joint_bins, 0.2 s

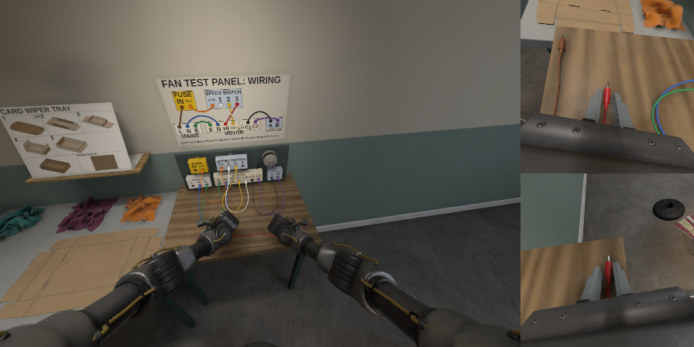R joints 40 2 -66 47 11 -93 -67, 588 -218 867, 19 -68 -71, -96 -27 0, 21. L joints 38 5 -62 44 26 -94 -77, 580 285 867, 7 71 -70, 100 -9 1, 19. Torso joints 937. Base. Head 0 40. Camera 135 0 1643, 77 0 -64, 0 -100 0

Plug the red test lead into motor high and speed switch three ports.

128 128 128 127 128 129 128 50 128 125 127 123 142 130 116 45 128 128 128 128 128 128
